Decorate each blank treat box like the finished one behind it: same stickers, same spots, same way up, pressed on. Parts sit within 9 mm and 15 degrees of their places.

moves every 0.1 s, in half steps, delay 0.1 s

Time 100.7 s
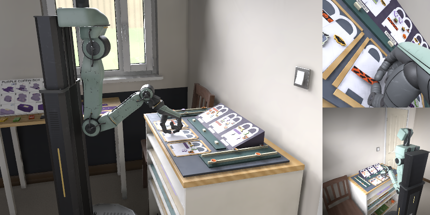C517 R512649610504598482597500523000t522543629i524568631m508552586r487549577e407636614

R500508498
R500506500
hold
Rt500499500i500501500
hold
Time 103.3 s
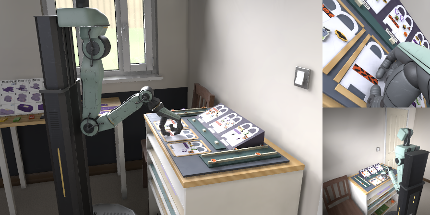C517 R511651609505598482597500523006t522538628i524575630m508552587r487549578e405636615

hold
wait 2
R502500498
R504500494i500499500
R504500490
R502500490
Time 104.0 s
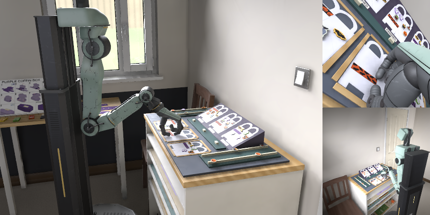C517 R511651608505598482597500523006t522538628i524575631m508552588r487548578e406636615

R502500490
R504500490
R504498490
R502496492
R500494496m500500501
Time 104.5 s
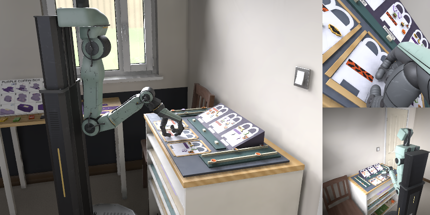C517 R512651605505598482597500523006t522538628i524574631m508552588r487549578e408636615

R500494498i500501500r500500501
R500496498m500501502
Rr500500501
hold
Ri500499500
R500500504t500501500i500498500
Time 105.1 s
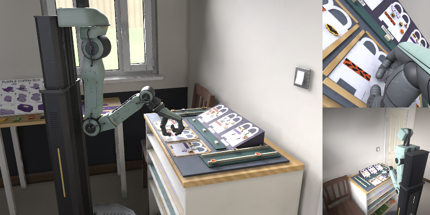C517 R512650604505598482597500523006t522539628i524575631m508553589r487548579e408636615

R496498518506500502500t500504500i500495500
R490496536514500504500i500495500
R484496554518500504500t500503500i501495500
R483498564518502504500t500503500i501495500
R486502554516500504500i501495500
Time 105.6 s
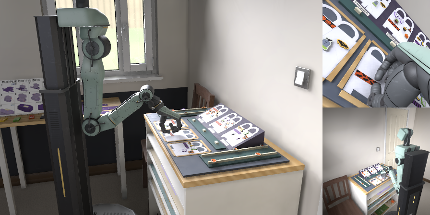C517 R509649616502600493597500522000t522543629i525569631m508553590r487548579e406636614

R492506534514500504500t500503500i500495500
R496514516t500503500i500496500
R498520504t500504500
R500514500t500504500
R498508498t500504500
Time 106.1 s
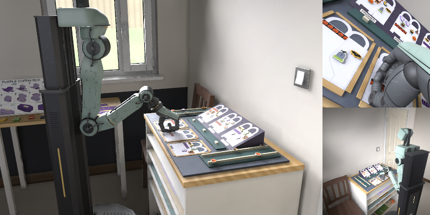C517 R508652621501600499597500522000t522547629i525563630m508553590r487548579e404636614

R500498498t500501499i500499500m500500499r500500499
R502490496i500498500m500500496r500500497
R508490478t501501499i501497499r500500496
R512496464t501502499m500500496
R508508472m500500497r500501497
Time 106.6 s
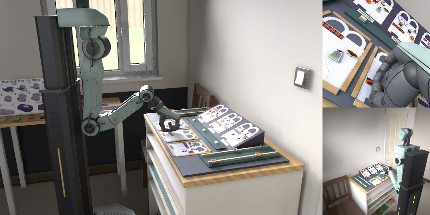C517 R509650618500600499597500522000t522547629i525562631m508553586r487549576e406636615

R504518490i500498499m500500497
R500514500
R498506500r500500499
R500498500
R500490496
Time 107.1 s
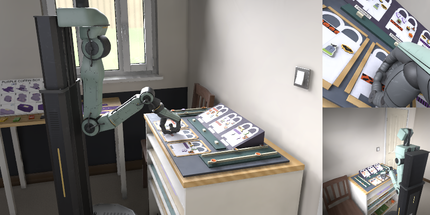C517 R510651616500600499597500522000t522547629i525562630m508553583r487549573e407636615

R506488480
R512494464
R510508474
R504518492
R500514500
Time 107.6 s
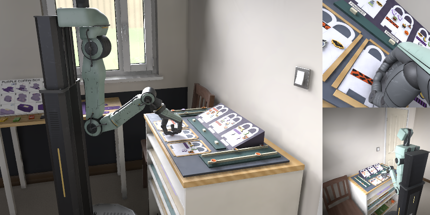C517 R512652610500600500597500522000t522547628i526562630m508553583r487549573e410636616

hold
hold
R498496500
R502486498t500501499i500499500
R520480484t500498500i499503500m500500502r500500502
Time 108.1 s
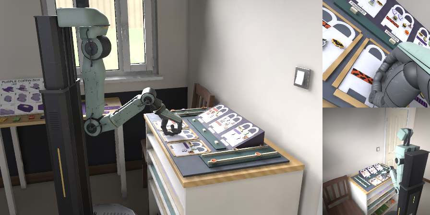C517 R512650610500600499597500522000t522547629i525562630m508553583r487549573e411637615

R538478466t500492500i498511500m500499504r500499505
R556480448t500487502i498516500m500498505r500499506
R567484437t500489500i498513500m500499504
R573488431i499507500m500500503
R573490431500500498500m500501502
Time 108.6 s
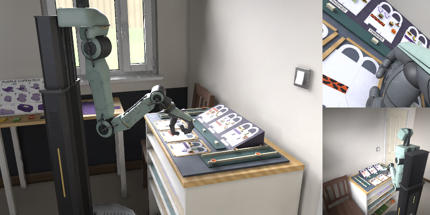C517 R528646596500600500597500522012t522534629i523578630m508551588r487548579e433636609

R573490431m500501501
R573490433500500498500
R575492433
R577492435
R580492441
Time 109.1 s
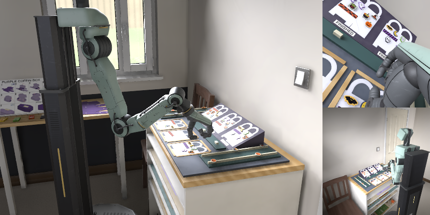C517 R549643577500600501597500523013t522533629i523579630m508552589r487548579e454630597

R584492445498500496500
R588490449
R590490457
R592490465500500496500
R596490475
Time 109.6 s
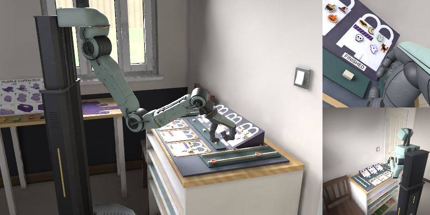C517 R573641563501600501597499523013t522533629i523579630m508552589r487548579e474618586

R598490485
R600490495
R596492503498500496500
R590494507
R578498507
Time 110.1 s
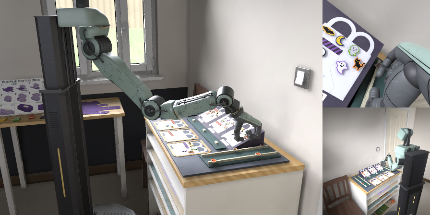C517 R598639561502600501597498524013t522533629i523579630m508552589r487548579e490603582

R564504507
R558508506
R552510506
R542520506
R528526506
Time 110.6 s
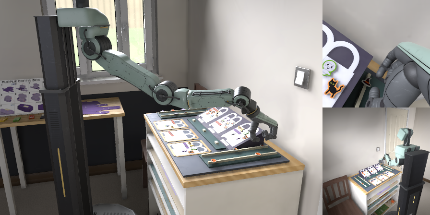C517 R614640562502600500597498524013t522533629i523579630m508552589r487548579e504585581

R514516504
hold
R500502502500500498500
hold
R500500502500498500500
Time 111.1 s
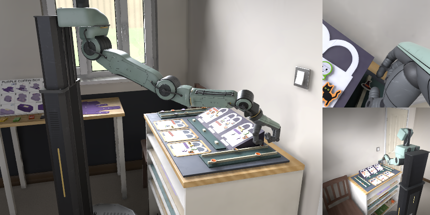C517 R617643563503600500597497524013t522533629i523579630m508552589r487548579e507579581

R498500504500496500500
R496500506500496498500
R496502508502496498500
R498502508502496500500
hold
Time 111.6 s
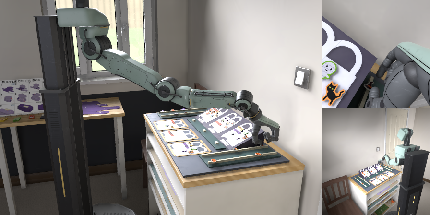C517 R616643564504600501596496527013t522533629i523579630m508552589r487548579e506580581

hold
hold
R498510498
R498518498
R498518500
R500512500t500502500i500498500
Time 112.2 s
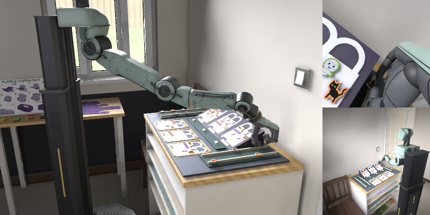C517 R616646564504600501596496527013t522533629i523579630m508552589r487548579e506580581

R500508500t500505500i500495500
hold
R500502500i501495500
Ri500499500
Rt500501500
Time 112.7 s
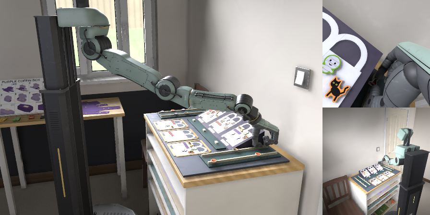C517 R616647564504600501596496527007t522538629i524575631m508552589r487548579e507579581

Rt500498499i500498499m500500499r500500499
R500500500m500500497r500500497
R500498500t500499500i500496499m500500496r500500496
R498496500m500500496
R496492500m500500497r500501497
R484488496t500503499m500500497
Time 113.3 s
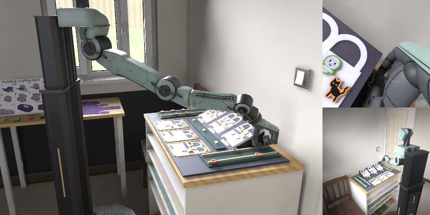C517 R616647564504600501596496527007t522536629i524573630m508552585r487548575e506581581

R470488492
R462490490r500500499
R452490488i500498499
R438494485500500502500
R430498483
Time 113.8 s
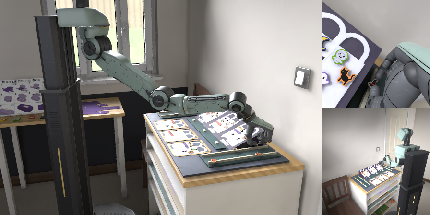C517 R606644562504600501596496527007t522537629i524573631m508552582r487549573e495597581

R422500483500500502500
R410500481
R400502489500500504500
R396502501
R398502517
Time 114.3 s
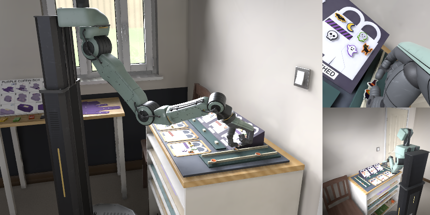C517 R581644558503600500596497527007t522537629i524573631m508552582r487549573e477615583

R400502533500502504500
R406504549
R414504561
R421502569502500504500
R427502577
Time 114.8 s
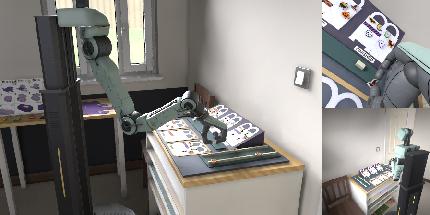C517 R557644568503600499597497525007t522537629i524573631m508552582r487549573e460627592

R431502581
R433504583500500504500
R433506583
R435508581502500504500
R447512564
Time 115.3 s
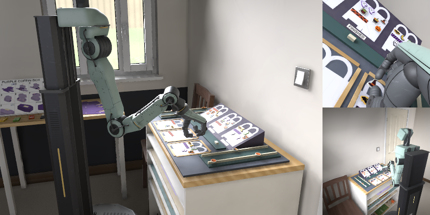C517 R537645590501600499597499525007t522537629i524573631m508552582r487549573e442634605

R462516544
R480514526
hold
hold
hold
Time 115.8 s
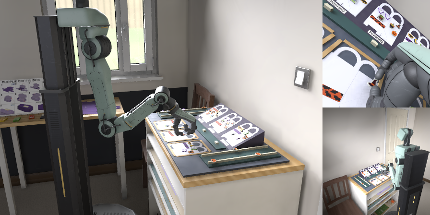C517 R528647600500600500597500525007t522537629i524573631m508552582r487549573e431636610

R504512500
R506522502500498500500
R504518502
R502510500i500498500
R500506500t500501500i500499500
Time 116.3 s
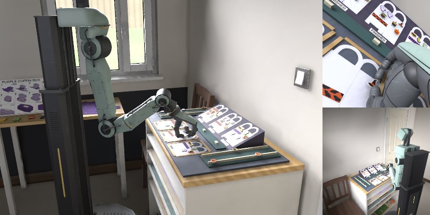C517 R529651601500600500597500526007t522537629i524573631m508552582r487549573e430637610

Rt500499500i500501500
R500496500
R500490500t500501500i500499500m500500507r500499506
R498492500t501503499i501497499m500500505r500499504
R496496502t500501500i500499500m500500506r500500505
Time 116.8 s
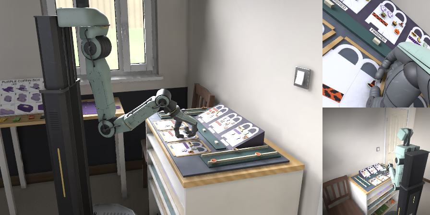C517 R529650601500600500597500526008t522536629i524574631m508552584r487549574e430637610

R494498502t500504500i500496500
R494498502i500496500r500500502
R496500502t500504500i501495500
Rt500504500i501495500
Rt500504500i500495500
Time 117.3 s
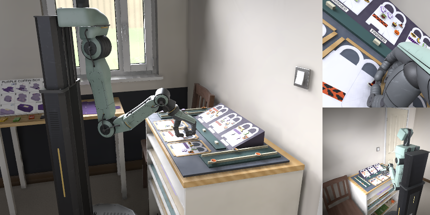C517 R528650601500600500597500526000t522541629i525567631m508552590r487548580e429637611

R500502500t500504500i500496500
R500510500t500504500
R500516500t500504500
R500510498t500504500i500499500
Rt500504500
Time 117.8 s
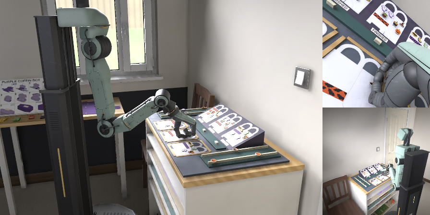C517 R528651601500600500597500526000t522547629i525563630m508552590r487548580e429637611

R500508500t500500499i500499500m500500499r500500499
Rt500501499i500498500m500500497r500500497
Rm500500496r500500496
R500498500i500498500m500500496
R502486498r500500498
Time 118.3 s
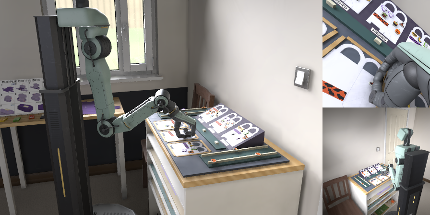C517 R528651601500600500597500526000t522547628i525562630m508552586r487548576e429637611

R522480484t501498500i500503500m500500499r500500499
R546478466500502500500t500490500i498512500m500500503r500500502
R568482449t500486500i498518500r500500504
R580486439500504500500t500487501r500500504
R583488435500506498500i499508500m500500502
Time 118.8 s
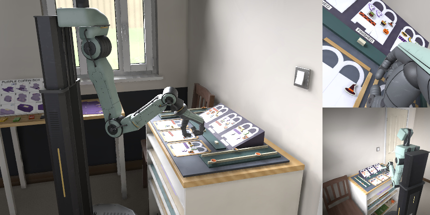C517 R542646591500600500597500524012t522534629i523579630m508552588r487548579e445634604

R585488435500506498500t500497500
R585490437500506498500
R585490435498506496500
R585492435498508496500
R585492435498508496500
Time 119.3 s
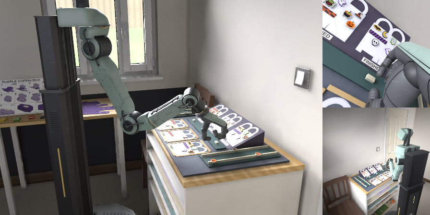C517 R566643573500600501598499518016t522531629i523581630m508552589r487548579e466624593

R585492435498506496500
R583494435500506496500
R583496437500506496500
R582496439498506498500
R574496445498506498500
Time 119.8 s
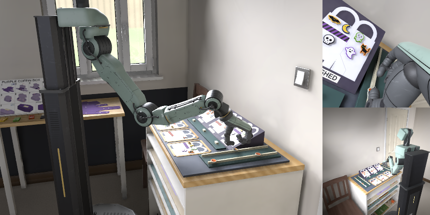C517 R589642555501600501599499513016t522531629i523581630m508552589r487548579e485608582

R564498451498506496500
R558502456
R550506464
R538508474
R520506486
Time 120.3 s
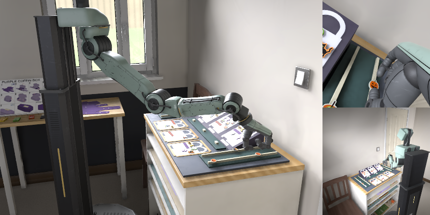C517 R604643544502600501599498511016t522531629i523581630m508552589r487548579e497591574

hold
hold
hold
R498514504
R496524508500502498500
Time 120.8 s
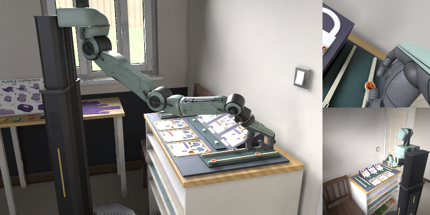C517 R604643543503600500599497510016t522531629i523581630m508552589r487548579e497590574

R498520506
R500512502t500502500i500498500
R500508500t500505500i500495500
hold
Ri501495500
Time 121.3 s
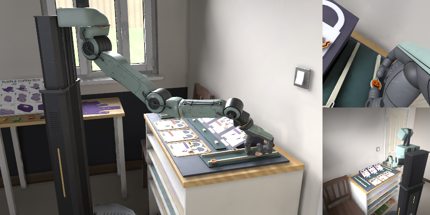C517 R604647544504600500599496510011t522535628i523577630m508552589r487548579e496593575

Ri501495500
Rt500501500i500499500
Rt500499499i500499499
Ri500498499m500500497r500500497
R500500500t500501499i500497499m500500496r500500496
R500496500
R496492502m500500497r500501497
